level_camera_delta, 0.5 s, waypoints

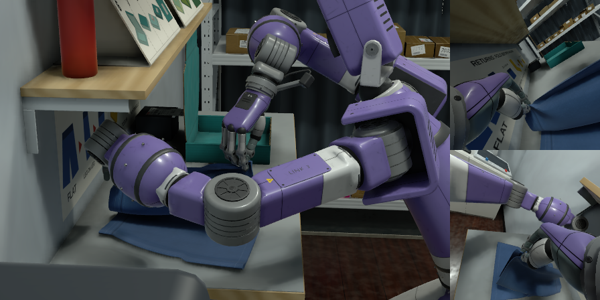R 45 471 1288, 0 100 5, -65 3 -76, 0, tips 15 49 121, 23 58 126, 5 50 122, -12 52 122. L -225 546 1387, -7 92 39, 11 40 -91, 0, tips 16 -46 123, 21 -58 126, 4 -52 123, -12 -51 122. Base. Camera 655, 0 33 94, 100 -1 0

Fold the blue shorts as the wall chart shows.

R500500501500500500500t506531478i497473487m500495497r500501500 L499500501500500500500t505464476i498527487m501508496r500500500 B500500500
